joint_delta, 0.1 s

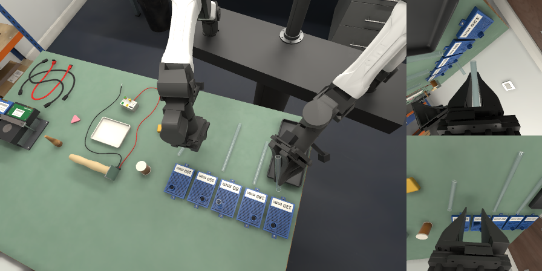R joints 23 50 55 63 84 12, 491 -85 82, 15 18 -97, -22 96 14, 33. L joints 20 14 137 -39 97 -29, 511 182 105, 91 -20 -37, 37 79 49, 13. Camera 711 137 731, -31 -30 -90, -51 85 -10

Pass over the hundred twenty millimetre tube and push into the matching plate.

R523499522454527525500 L461523422575480560495
